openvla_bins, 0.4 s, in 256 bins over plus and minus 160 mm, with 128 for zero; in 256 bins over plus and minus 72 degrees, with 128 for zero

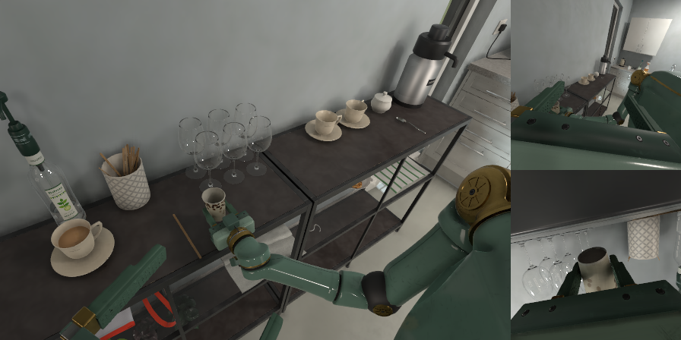R -113 109 847, -55 -52 66, -84 38 -39, 50. L -41 108 258, 46 -54 71, 88 41 -26, 110. Camera 730, 5 -73 -69

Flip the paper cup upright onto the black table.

125 133 136 127 127 130 113 128 128 128 128 128 128 255
